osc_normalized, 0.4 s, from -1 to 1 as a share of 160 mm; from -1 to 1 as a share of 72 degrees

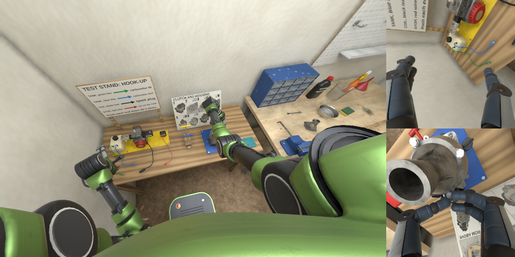R 600 -314 989, -4 -7 -100, 48 87 -8, 0, tips 0 -8 129, 12 9 131, -12 8 130. L 424 385 1148, 69 33 -65, -58 -28 -76, 126, tips 0 75 145, 12 -74 147, -12 -74 147. Base. Head -12 58. Camera 101 -14 1833, 52 -11 -85, -21 -98 0

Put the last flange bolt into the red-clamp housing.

[0.003, 0.001, -0.020, -0.003, -0.004, 0.000, 1.00, 0.000, 0.000, 0.000, 0.000, 0.000, 0.000, 0.000, 0.000, 0.000, 0.000, 0.000, 0.000, 0.000, 0.000, 0.000, -1.00, 0.000, 0.000, 0.000, 0.000, 0.000, 0.000, 0.000, 0.000, 0.000, 0.000, 0.000, 0.000, 0.000, 0.000]
